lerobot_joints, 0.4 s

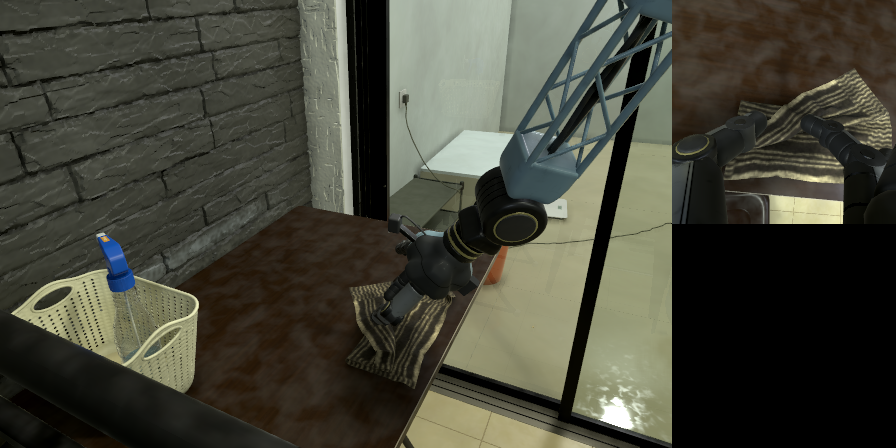R joints -4 56 -12 99 -28 -17 115, 909 -60 821, 64 -2 -77, 8 -99 9, 36, tips 0 -31 176, 30 125 157, 0 29 178, -30 118 163. Torso joints 546. Camera 632 565 1299, 46 -78 -43, -87 -49 -5
{"j1.pos": -3.9, "j2.pos": 56.5, "j3.pos": -11.6, "j4.pos": 98.9, "j5.pos": -28.4, "j6.pos": -17.3, "j7.pos": 114.9, "grip.pos": 24, "thumb_x.pos": 0.0, "thumb_y.pos": -30.8, "thumb_z.pos": 175.6, "index_x.pos": 30.3, "index_y.pos": 124.8, "index_z.pos": 156.9, "middle_x.pos": 0.0, "middle_y.pos": 28.6, "middle_z.pos": 177.9, "ring_x.pos": -30.3, "ring_y.pos": 118.2, "ring_z.pos": 162.7, "t1.pos": 545.5}

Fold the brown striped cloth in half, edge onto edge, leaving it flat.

{"j1.pos": 11.7, "j2.pos": 56.9, "j3.pos": 6.1, "j4.pos": 92.5, "j5.pos": -46.0, "j6.pos": -4.7, "j7.pos": 115.3, "grip.pos": 24, "thumb_x.pos": 0.0, "thumb_y.pos": -30.9, "thumb_z.pos": 175.6, "index_x.pos": 30.3, "index_y.pos": 124.7, "index_z.pos": 156.9, "middle_x.pos": 0.0, "middle_y.pos": 29.2, "middle_z.pos": 177.8, "ring_x.pos": -30.3, "ring_y.pos": 124.1, "ring_z.pos": 157.6, "t1.pos": 546.5}
